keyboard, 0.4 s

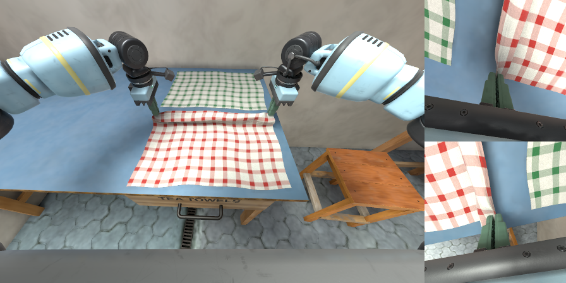R 222 347 419, -1 100 7, 1 -7 100, 3. L -214 347 421, -1 100 7, 0 7 -100, 2. Base. Head 0 52. Camera 1209, 0 78 62, 100 0 0

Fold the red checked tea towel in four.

R> a2 r36 s30 i6 z3 L> a2 r36 s28 i6 z2
